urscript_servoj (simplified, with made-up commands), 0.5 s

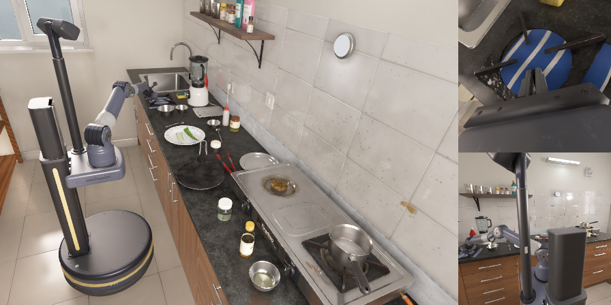R joints -59 72 29 -18 36 -156, 516 680 22, 51 50 -70, 70 -71 0, 7. Torso joints 487. Base. Camera 89 -1531 931, 38 76 -53, 91 -41 8
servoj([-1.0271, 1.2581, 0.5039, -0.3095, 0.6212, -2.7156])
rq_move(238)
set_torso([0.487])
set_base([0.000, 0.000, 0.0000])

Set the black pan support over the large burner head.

servoj([-1.0261, 1.2220, 0.4805, -0.2867, 0.6782, -2.7441])
rq_move(255)
